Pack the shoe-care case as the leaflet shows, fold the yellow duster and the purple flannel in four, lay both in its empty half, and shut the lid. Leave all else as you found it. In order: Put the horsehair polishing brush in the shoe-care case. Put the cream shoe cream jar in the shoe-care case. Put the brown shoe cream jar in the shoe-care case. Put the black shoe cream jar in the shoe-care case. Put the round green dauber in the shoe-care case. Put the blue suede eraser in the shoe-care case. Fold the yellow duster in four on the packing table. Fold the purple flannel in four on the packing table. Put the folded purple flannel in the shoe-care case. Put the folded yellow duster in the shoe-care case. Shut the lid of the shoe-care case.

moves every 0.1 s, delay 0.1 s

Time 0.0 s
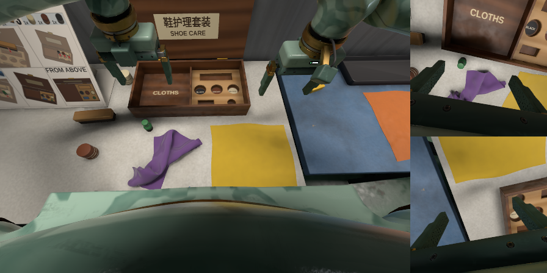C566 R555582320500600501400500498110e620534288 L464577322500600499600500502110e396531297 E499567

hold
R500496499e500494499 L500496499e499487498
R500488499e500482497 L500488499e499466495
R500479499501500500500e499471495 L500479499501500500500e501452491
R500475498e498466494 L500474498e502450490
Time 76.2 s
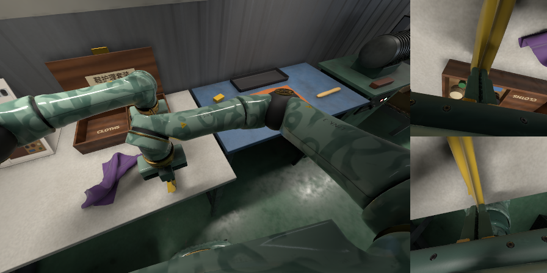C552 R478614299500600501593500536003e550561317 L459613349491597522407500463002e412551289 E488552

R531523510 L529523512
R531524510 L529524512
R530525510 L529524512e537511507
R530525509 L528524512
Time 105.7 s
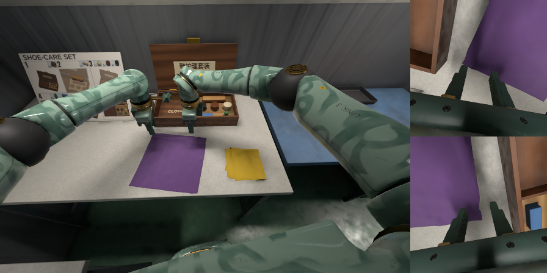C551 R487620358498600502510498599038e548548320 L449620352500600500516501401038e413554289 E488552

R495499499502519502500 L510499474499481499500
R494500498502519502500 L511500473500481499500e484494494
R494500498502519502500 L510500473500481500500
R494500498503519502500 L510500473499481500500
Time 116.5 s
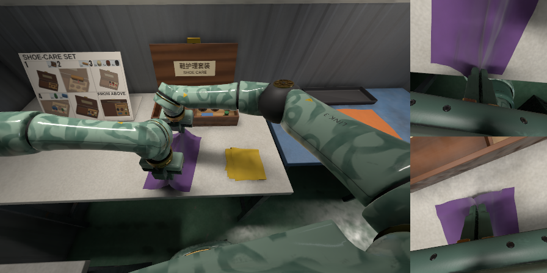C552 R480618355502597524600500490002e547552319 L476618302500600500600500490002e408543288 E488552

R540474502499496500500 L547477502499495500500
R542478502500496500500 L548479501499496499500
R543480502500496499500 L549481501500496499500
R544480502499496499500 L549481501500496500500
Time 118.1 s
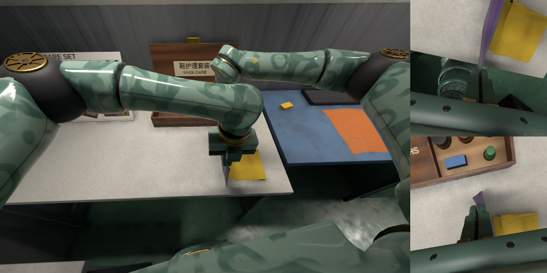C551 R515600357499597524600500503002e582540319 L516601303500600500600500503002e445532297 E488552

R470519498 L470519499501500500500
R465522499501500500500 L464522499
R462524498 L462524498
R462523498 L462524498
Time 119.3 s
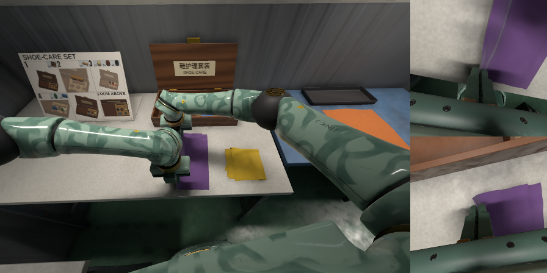C552 R472631355500597523600499503002e537559314 L474632302500600500600500503002e408551287 E488552

R489508500 L489508499
L496502500
hold
hold
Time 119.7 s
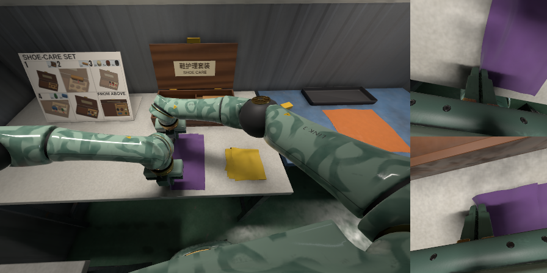C552 R469633355500597524600500503002e533561313 L471634302500600500600500503002e405553285 E488552

hold
R496499499501500501514 L496498500500500500514
R492497499 L491496499
R485491498 L485488499
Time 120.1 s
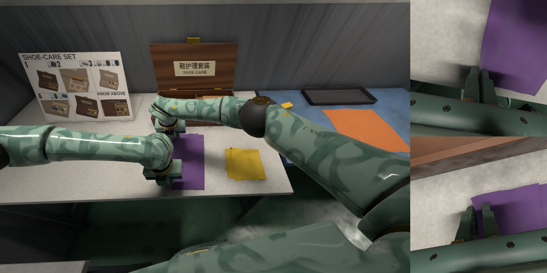C552 R468633355499597525600501503016e532561312 L469633302500600500600500503016e403552285 E488552

R482483498 L482480499
R486471498500498500500 L487469501500502500500
R495464497500495500500 L494464503501506499500
R506473495501490501500 L500475507502511498500
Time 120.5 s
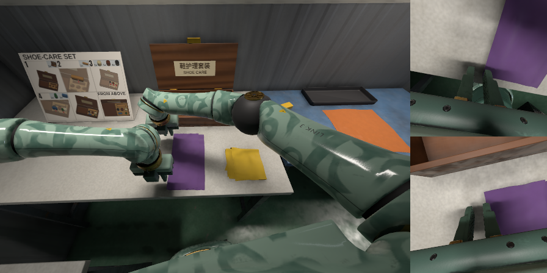C552 R463622354498597525600501506016e529555313 L464622303501600501600499499016e398544282 E488552

R511489492501484501522 L502491510502516498522
R513499490501481501500 L503499512503518498500
R514501489500481501500 L502500512503519497500
R514500489500481501500 L502499511503519497500
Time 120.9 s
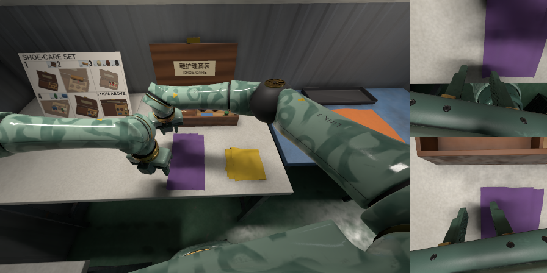C552 R467619351490596525595502531038e541553317 L465620307505600504597496474038e396545281 E488552

R514499489501481501500 L502499511503518497500
R514500489501481502500 L502500511504518497500
R514500489501481502500 L502500511504519497500
R514500489500481501500 L502499511503519497500
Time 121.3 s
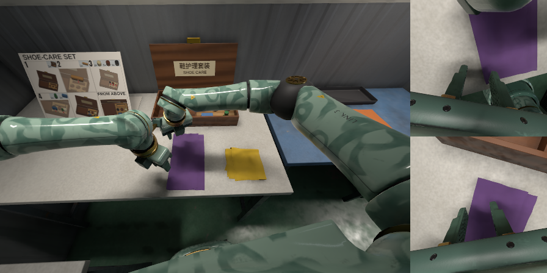C552 R473619346481596523583503556038e553553320 L465620312511599507586494449038e395547280 E488552

R513499489500482501500 L503499510503518497500
R513500489501482501500 L502500510504518497500
R514500488501481501500 L502499511504518497500
R514499488501481501500 L502499511503518497500
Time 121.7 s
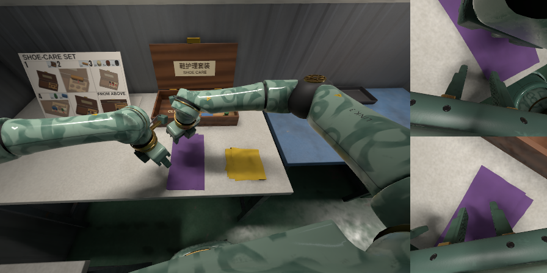C552 R479619342475595518565502576038e562553320 L466620317518598507569493428038e394550279 E488552

R514499489501481501500 L503499511503518497500
R514500489501481501500 L502500510504519497500
R514500488500481501500 L502500510504519497500
R514499488500481502500 L502499510503519498500
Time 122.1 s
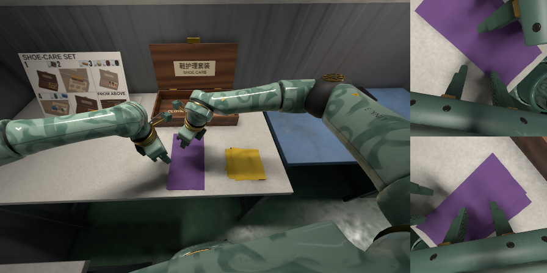C552 R484619337469594512541502591038e571552320 L467620321524597506546494412038e394552278 E488552

R514499489501481502500 L502499510503518498500
R514500488501481501500 L503500510503518497500
R514500488501482501500 L502500510504518497500
R514503489500483501500 L502504509504518497500
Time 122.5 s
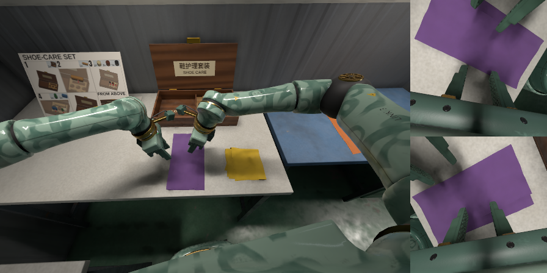C552 R490619332465594504515501599038e579551318 L468620326529596503521497402038e396555279 E488552

R513508490500484501500 L502509508503516497500
R509514493500488501500 L501515506502511498500
R504517496500494501500 L500517503501506499500
R502512498500498500500 L500512501
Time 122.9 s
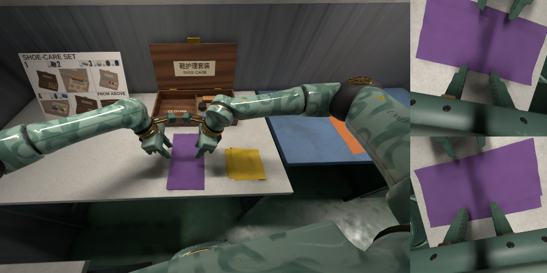C552 R494625329463593498497501600038e582553317 L469625328533594501504499400038e398560279 E488552

hold
hold
L500499499
R500501499 L501500499
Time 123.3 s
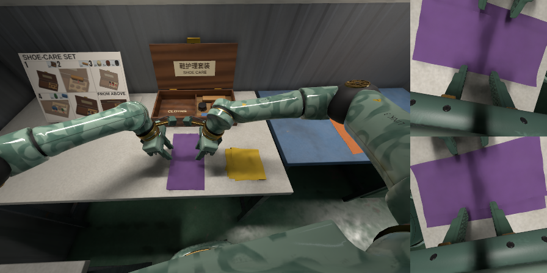C552 R494626329464593498497501600038e582554317 L469626329533594501504500400038e399560279 E488552

R502506499500501500500 L505505500501501500500
R504513499501502500500 L510511501501502501500
R505516500501502499500 L511515501500503501500
R504515500500502499500 L509516501
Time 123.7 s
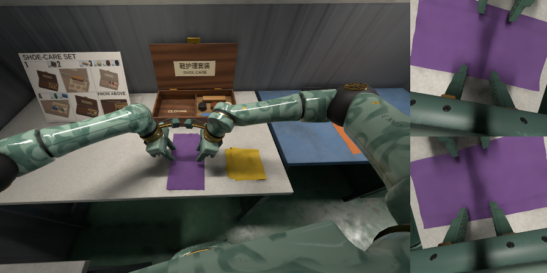C552 R496630329464593500499500600038e582556316 L472630329532595500501500400038e402563280 E488552

R502513500500501500500 L505514500
R500511499 L501511499
R500506499 L500507499
hold
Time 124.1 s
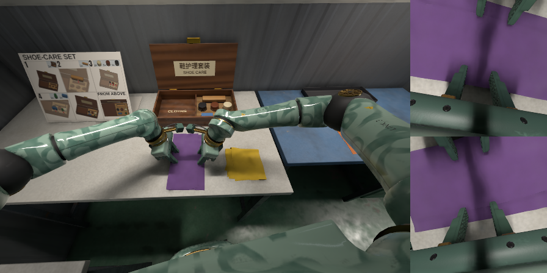C551 R496635329464593500500500600038e582559316 L473635329532595500501500400038e404566281 E488552

hold
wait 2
R500501500500501500490 L500501500500500500490
R500502500500501500490 L500501500500500500490
R500502499500500500490 L500501500500500500490
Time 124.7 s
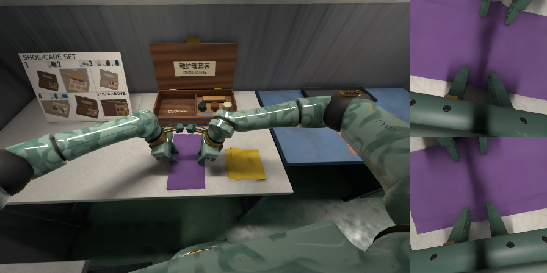C551 R496635329464593501500500600028e582559316 L473635329532595500501500400028e404566281 E488552

R500501499500500500490 L500501499500500500490
R500501499499500500490 L500501499500500500490
R500501500499500500491 L500501499500500500491
R500501500500500500493 L500500500500501500493
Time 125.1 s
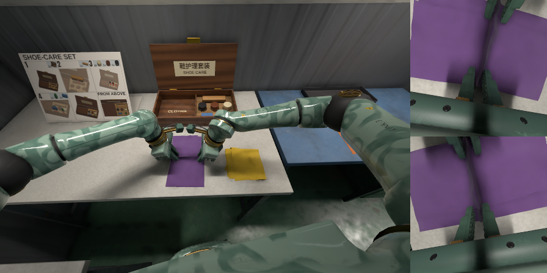C551 R496635329464593500500500600009e582559316 L473635329532595501501500400009e404566281 E488552

R500500500500500499495 L500499500500501500495
R500497499 L500496500500500500500
R500493499500500500500 L500493500
hold
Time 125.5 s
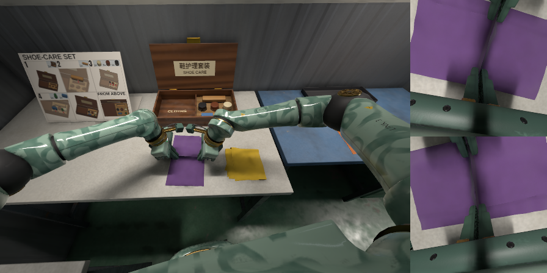C552 R496634329464593500500500600003e582558315 L473634329532595500500500400004e404565280 E488552

L500497499500500500490
R500499500500500500490
L500499500
hold
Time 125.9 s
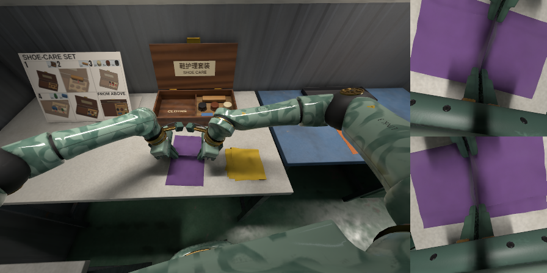C552 R496633329464593500500500600003e583558316 L473633329532595500500500400003e404565281 E488552

hold
R500498500 L500498499
R500491499 L500490499
R500480498 L500480498
R501469493 L500469492
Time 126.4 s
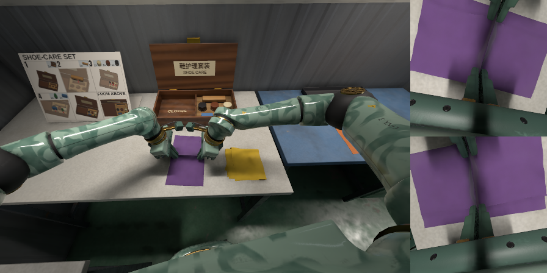C552 R496630329464593500500500600003e583556316 L473630329532595500500500400003e402562281 E488552

R500463485500499500500e506477503 L500463485
R499465475 L500465475500499500500
R499470467 L499470466
R498475461499499500500 L498476459
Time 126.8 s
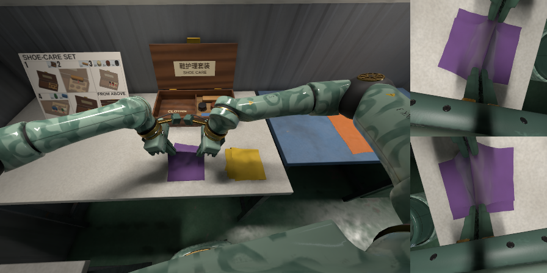C552 R496616322464593500500499600003e586548317 L473617321532595502502501400003e395555278 E488552

R498479458 L498479457499500500500
R498481457500498500500 L499482456
R498482457 L499482456499499500500
R498482458 L498482457
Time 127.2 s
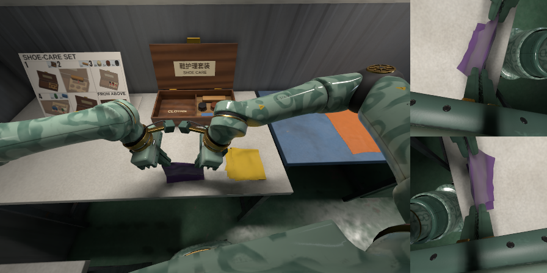C552 R495608304464593500498499600003e584545318 L472608304532595502502501400003e387549273 E488552

R498483461499499499500 L498484459
R498487469 L499487467
R499491478 L499491477499500500500
R500495489 L500495488
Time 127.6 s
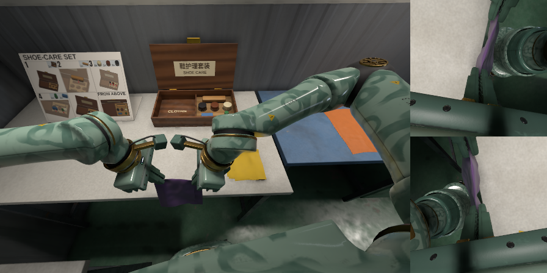C551 R494601290464593499497500600003e579543320 L471602289532595502503501400003e383546269 E488552

hold
hold
hold
hold
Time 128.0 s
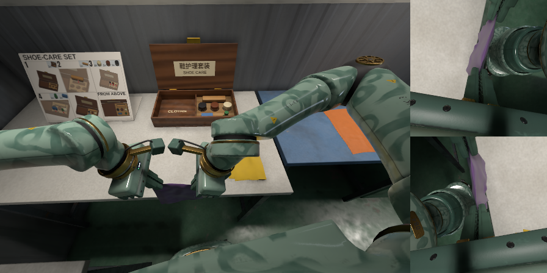C552 R494601288464593499497500600003e579543319 L471601287532595501503500400003e383545269 E488552

hold
R500506508 L500506509
R499512518 L499512519
R499518528 L499518528
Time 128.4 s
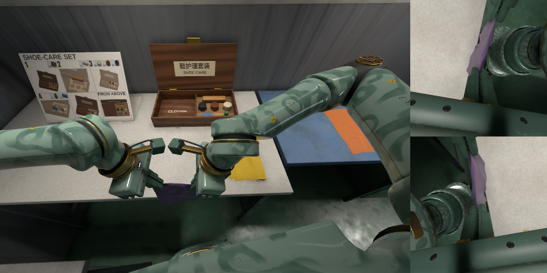C551 R494602291464593499497500600003e580544319 L471603290532595501503500400003e384547270 E488552

R499521533 L498521533
R499523535501500501500 L498523535500500500500
R499523535 L498523535
R499523535e502506499 L499523535500499500500
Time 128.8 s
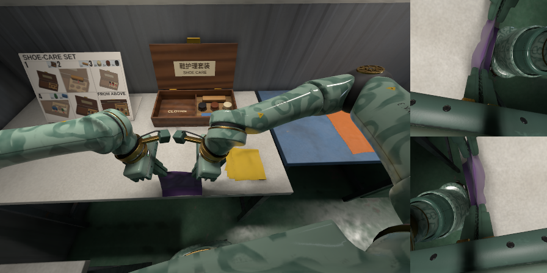C552 R493611304464593499497500600003e583549318 L471612304532595500503499400003e388553273 E488552

R499523535 L499523535
R498524535 L499524535
R499525535 L498524535
R499525534 L498525534
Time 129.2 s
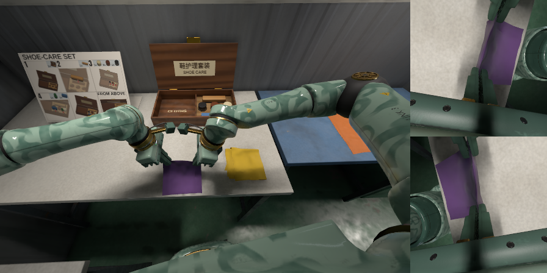C552 R493621319464593499497500600003e582552317 L470622318533595500503499400003e395559277 E488552

R499523532 L498524533
R499519527 L499520527
R500514520 L500514520
R500507510 L500507511501500500500
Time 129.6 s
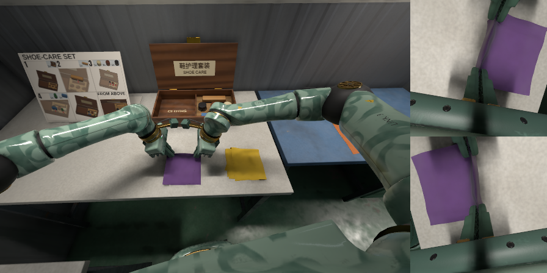C552 R493631331464593499497500600003e579556317 L470631331533595500503499400003e402564280 E488552

hold
hold
hold
R500499503500500500513 L499499504500500500513
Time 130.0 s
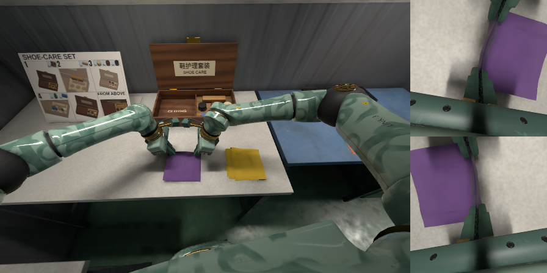C552 R493632333464593499497500600003e578556317 L470632333533594501503500400003e403564281 E488552

R499497508 L499497509
R499492514 L499490514
R499486518 L500482516
R500471514 L500469512
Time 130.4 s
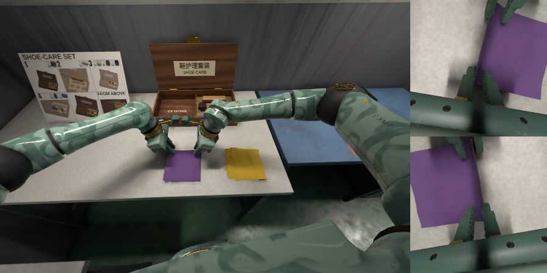C552 R492630337464593499497500600016e577555318 L469630337533594501503500400016e406562283 E488552

R501462505 L499462503
R504477491 L498479491
R507502482499500500516 L497504482500500500516
R505518485 L499520485500500500500
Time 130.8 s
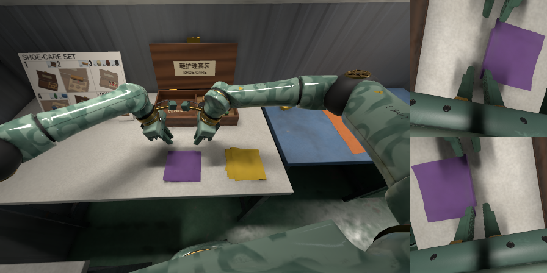C551 R493620338464593499497500600021e581550318 L469620337533595501503500400016e402558282 E488552

R502519494 L499519494
R500512499 L500512499
hold
hold
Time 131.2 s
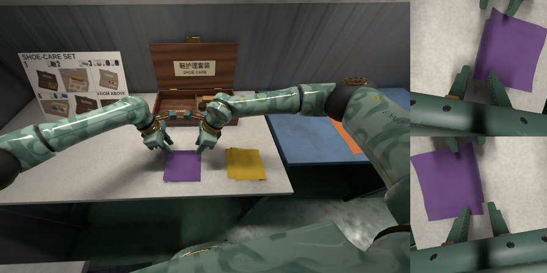C552 R494626335464593498497501600032e581553317 L468626334533595501503500400032e402561281 E488552

hold
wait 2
R499505497501503500500 L502506498500503500500
R498512496501505499500 L503513497500505500500
R497516496500505499500 L503516496500505500500
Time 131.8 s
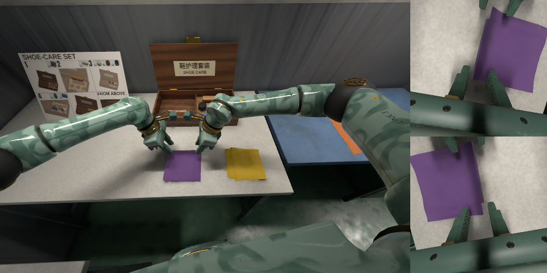C552 R494627335464593500499500600032e580555317 L469628334533594500501500400032e403563281 E488552

R498515498500504500500 L501515498500504500500e505505501
R499513498 L500514498
R500511498 L500511499
R500506499 L500507499
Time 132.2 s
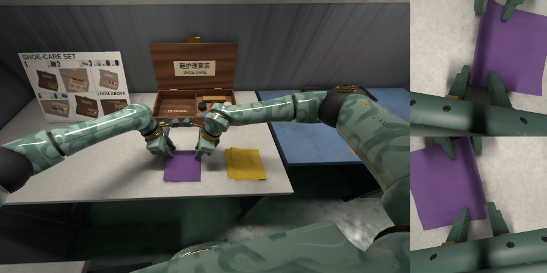C552 R493634334464593501504500600032e579558317 L469634333533594498496500400032e405565281 E488552

R500502500
hold
hold
R500501500500500500468 L500502500500500501468
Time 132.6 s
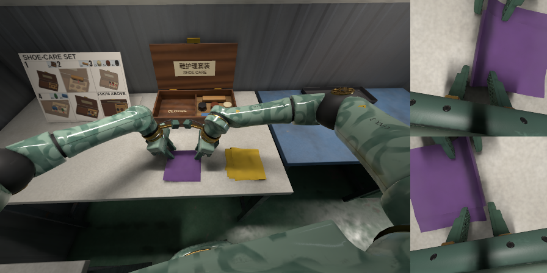C551 R493634334464593501504500600032e578558317 L469635333533594498496500400032e405565281 E488552

hold
hold
R502503499500500499500
hold
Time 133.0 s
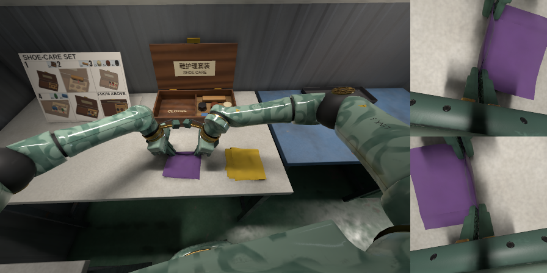C551 R493634334464593502504500600004e579558317 L470635333532595498496500400004e405565282 E488552

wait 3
R501504499 L499501500
hold
R502503499
R502499499 L499497500
R502496500 L499494500
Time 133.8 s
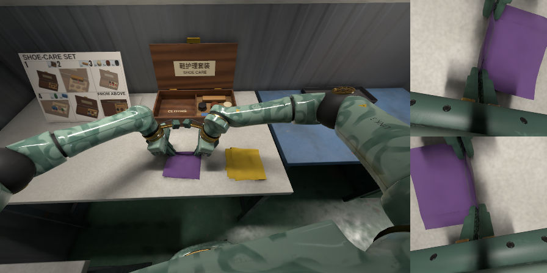C551 R493633334464593502504500600004e579558317 L470635333533595498496500400004e405565281 E488552

L499494501
hold
hold
hold
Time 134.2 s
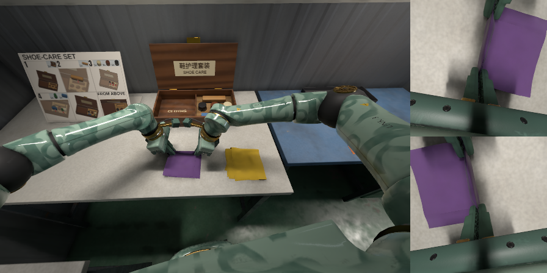C552 R493633334464593502504500600003e579557317 L470633333533595498496500400004e404564281 E488552

R501489498 L499489498
R501477496 L499477496
R501464494 L499463493
R501457492 L499455491500500500500
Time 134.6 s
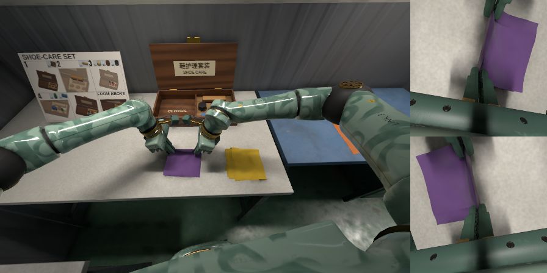C552 R493624332464593502504499600003e581553317 L470625332532595499496500400004e402560281 E488552

R501452491 L500450491
R501452491 L499449491
R499451491 L497449490499499500500
R495453490500498499500e498471502 L493451489499498500500
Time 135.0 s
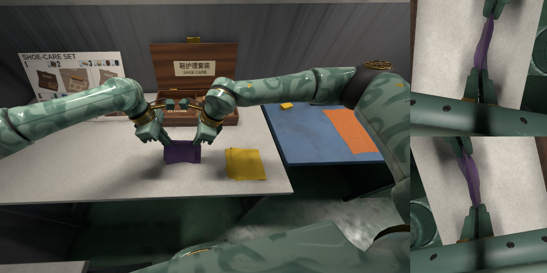C552 R493604329464593502504499600003e583542318 L469604328533595499497501400004e396549281 E488552

R485458489500495499500e488473504 L483457486499495500500
R474464488499491500500 L473464482500491500500
R464475487499488500500 L463475480500488500500
R460484488500487500500 L460484481499487500500
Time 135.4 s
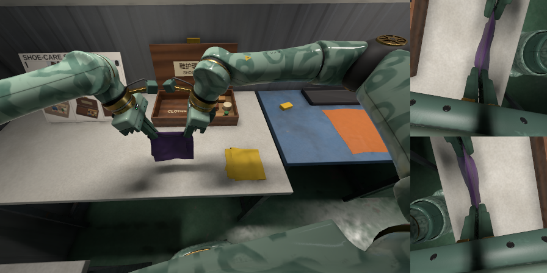C552 R483589324464593498493500600003e575533321 L460590322533594504508501400004e386540273 E488552

R465492490500489500500 L466492484499489501500
R475496493500491500500 L475495489499492501500
R487498497 L487498494
hold
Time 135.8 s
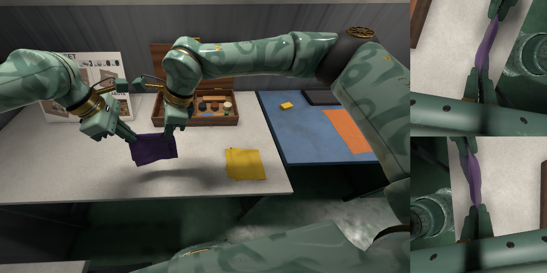C551 R472587322465594493480500598003e564532322 L449588317532594506520500402004e379538264 E488552

L499500499
hold
L499499499500499500500
hold
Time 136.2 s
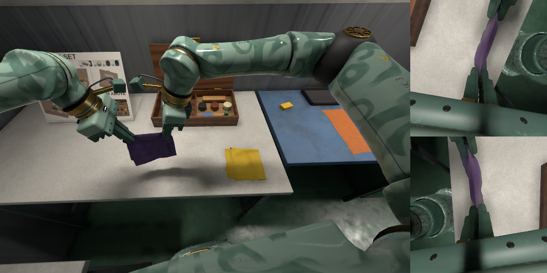C552 R472587322465593493480500598003e563532322 L449588317532595506520500402004e378538263 E488552

B502501499
B505501498
B507501497
B510501496
